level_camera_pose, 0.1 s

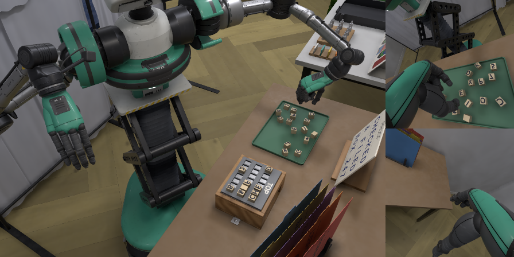R -291 589 561, 0 100 0, 48 -1 -88, 96, tips 15 -12 123, 21 106 124, 4 106 125, -13 107 122, -28 104 102. L 372 813 953, 2 100 -2, 99 -3 -15, 18, tips 15 -24 124, 15 -69 126, 7 -44 74, -10 -40 66, -21 -39 60. Base. Camera 954, -3 70 72, 100 5 0
R427647390500600500548499412096t500500500i500500500m500500500r500500500l500500500 L593703488502600498599497485018t500500500i500500500m500500500r500500500l500500500 B500500500

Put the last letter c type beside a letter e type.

L602710499502600499600498492018
